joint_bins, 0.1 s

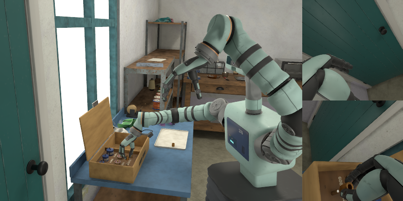R joints 51 58 -35 104 79 -83 53, 563 -229 112, -1 0 -100, 95 31 -1, 10, tips 13 26 104, 18 49 105, 3 49 106. L joints 141 80 -78 81 145 -126 78, 466 290 568, 0 0 -100, -100 0 0, 81, tips 13 10 103, 18 -89 104, 3 -90 105. Torso joints 221. Base. Camera 683 955 758, -19 -94 -28, -98 19 3

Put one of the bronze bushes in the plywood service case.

127 127 128 128 125 130 127 0 128 128 128 128 128 128 128 128 128 128 128 128 128 128 128 128 255 128 128 128 128 128 128 128 128 128 128 128 128 128
